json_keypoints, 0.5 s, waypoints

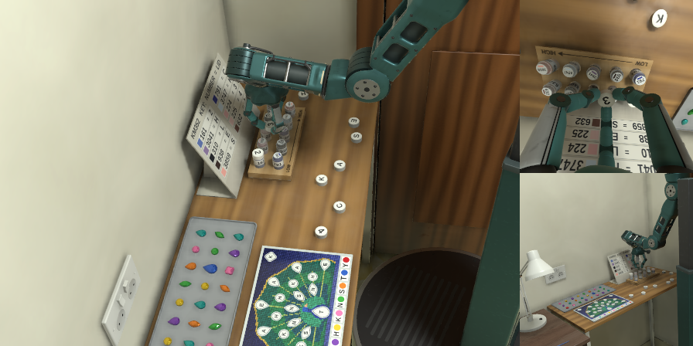R 482 60 103, 0 -1 -100, 6 100 -1, 22, tips 0 -20 152, 17 10 152, -17 10 152. Base. Camera -205 1067 1258, 40 -55 -74, -86 -51 -9
{"arm": {"points": [481.9, 60.4, 223.0, 480.8, 38.6, 103.2, 483.4, 80.7, 102.9], "thumb": [0.0, -19.5, 152.1], "index": [16.7, 9.6, 152.1], "middle": [-16.8, 9.7, 151.7]}, "base": [0.0, 0.0, 0.000]}

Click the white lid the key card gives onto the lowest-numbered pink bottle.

{"arm": {"points": [496.7, 82.9, 222.7, 495.9, 68.4, 102.7, 497.9, 95.8, 102.6], "thumb": [0.0, -9.4, 148.1], "index": [3.7, 2.2, 145.4], "middle": [-4.8, 2.7, 145.7]}}
